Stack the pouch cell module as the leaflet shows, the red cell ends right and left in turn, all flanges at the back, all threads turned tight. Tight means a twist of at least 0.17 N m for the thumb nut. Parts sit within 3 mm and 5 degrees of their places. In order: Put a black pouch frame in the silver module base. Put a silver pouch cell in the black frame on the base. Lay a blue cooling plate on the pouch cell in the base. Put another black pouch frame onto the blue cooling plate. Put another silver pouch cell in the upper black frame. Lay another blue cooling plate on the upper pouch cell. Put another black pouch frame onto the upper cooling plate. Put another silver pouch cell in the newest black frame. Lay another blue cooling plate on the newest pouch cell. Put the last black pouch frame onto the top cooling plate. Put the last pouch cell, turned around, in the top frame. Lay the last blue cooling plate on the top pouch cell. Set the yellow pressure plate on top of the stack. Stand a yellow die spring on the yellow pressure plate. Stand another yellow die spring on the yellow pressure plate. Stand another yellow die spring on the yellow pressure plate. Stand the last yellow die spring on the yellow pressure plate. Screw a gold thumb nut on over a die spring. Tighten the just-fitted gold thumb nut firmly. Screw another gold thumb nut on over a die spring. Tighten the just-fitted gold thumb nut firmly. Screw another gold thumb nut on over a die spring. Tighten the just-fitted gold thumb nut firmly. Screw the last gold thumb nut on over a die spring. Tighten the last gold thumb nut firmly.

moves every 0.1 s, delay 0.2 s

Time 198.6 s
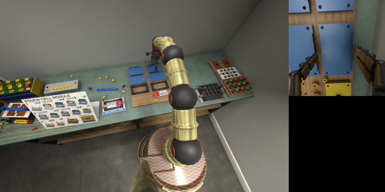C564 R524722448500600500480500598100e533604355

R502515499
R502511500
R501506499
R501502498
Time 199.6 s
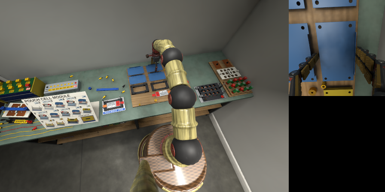C564 R525729448500600500480500598100e533609356

hold
hold
hold
hold
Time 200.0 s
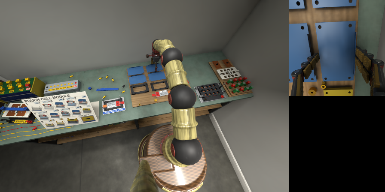C564 R525729449500600500480500598094e533609356

R501498499500500500490
hold
hold
hold
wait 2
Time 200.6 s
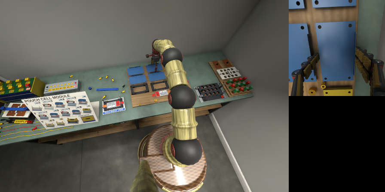C564 R525729449500600500480500598094e533609356

R501490498
R500481498
R497471495
R493467489
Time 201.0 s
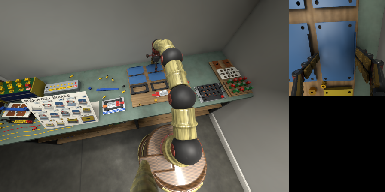C564 R525727448500600500480500598093e533606355

R483469479
R472475468
R463480458
R458478454
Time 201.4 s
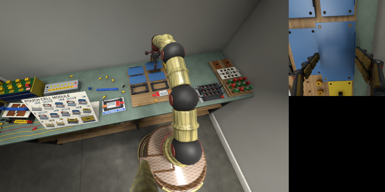C564 R519716442500600500480500598093e529592349

R456478451
R456478450
R456481450
R455483450
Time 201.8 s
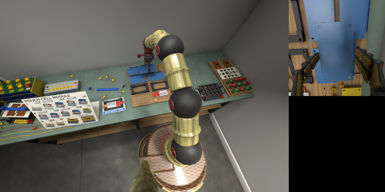C563 R502707424501600501480499598093e521576337

R454487449
R454490448
R454494448
R454496448
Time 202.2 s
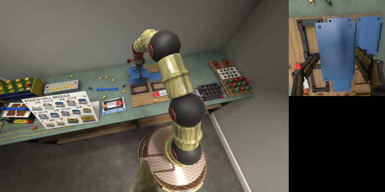C563 R483702403501600501480499598093e512566325

R454498448499499501500
R454498448
R454499448
R453498448
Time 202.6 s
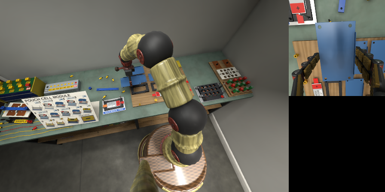C563 R463701382500600501479499598093e503561314

R453498449
R455498449
R459499454
R464500461
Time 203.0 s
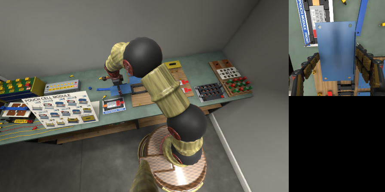C563 R444701361500600501479500598093e494559303

R474507472
R484514482
R493517491
R499515497
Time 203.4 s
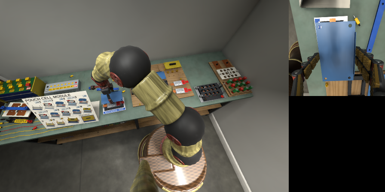C563 R431703347500600500479500598093e488561299

R501508499
hold
hold
hold
